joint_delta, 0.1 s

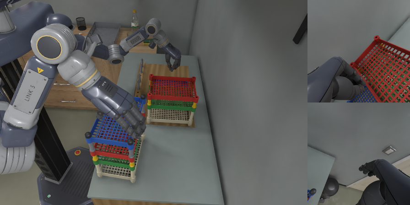R joints 29 102 -37 71 56 -113 27, 561 -208 525, 0 0 -100, 100 0 0, 96, tips 15 -12 123, 21 106 124, 4 106 125, -13 107 122, -28 104 102. L joints 50 61 -35 82 42 -92 -3, 572 397 282, 1 0 -100, -100 1 -1, 0, tips 13 -43 125, 21 -50 126, 4 -51 125, -12 -51 121, -28 -53 109. Torso joints 645. Base. Camera 733 -520 945, -19 68 -71, 95 30 4

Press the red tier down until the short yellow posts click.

R500500500501500500500500 L547449505626508429520500t502498499i500501499m500501499r500500500l500500500 B500500500
